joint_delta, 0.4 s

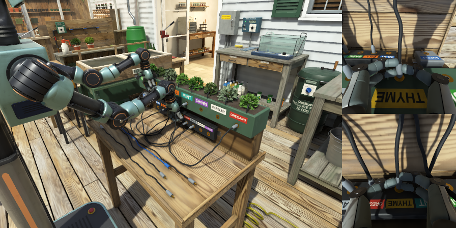R joints 41 -10 61 -9 -86 -86, 680 -151 52, 29 0 -96, -1 100 -1, 5, tips 0 -13 131, 12 8 131, -12 11 132. L joints 57 -14 54 -9 -104 -84, 679 109 170, 13 0 -99, 4 100 0, 5, tips 0 12 129, 12 -8 131, -12 -10 131. Torso joints 708. Base. Camera 19 -913 629, 56 69 -47, 77 -64 -3

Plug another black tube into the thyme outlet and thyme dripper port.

R501500487495542502495t500525480i500480485m500477484 L539508424514538506495t500476480i500520485m500522485
